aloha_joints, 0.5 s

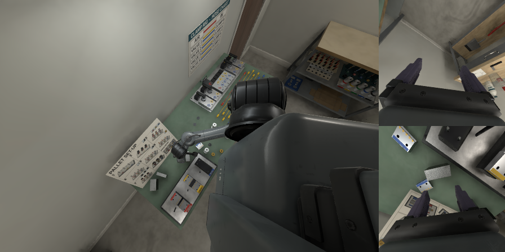R joints -22 14 -16 107 -40 -80 44, 242 -163 122, 0 1 -100, -28 96 1, 64. L joints -20 -7 22 130 21 -84 -38, 337 422 304, 36 22 -91, -14 97 18, 94. Torso joints 741. Base. Head -80 69. Camera 170 -55 998, 6 -36 -93, -98 -17 0
[-0.346, -0.115, 0.385, 2.269, 0.364, -1.471, -0.661, 1.00, -0.388, 0.243, -0.285, 1.871, -0.692, -1.389, 0.760, 0.68, 0.741, 0.000, 0.000, 0.000, -1.397, 1.200]

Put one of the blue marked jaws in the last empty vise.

[-0.347, -0.113, 0.384, 2.269, 0.365, -1.471, -0.660, 1.00, -0.234, 0.390, -0.343, 1.582, -0.690, -1.130, 0.506, 0.68, 0.741, 0.000, 0.000, 0.000, -1.397, 1.200]
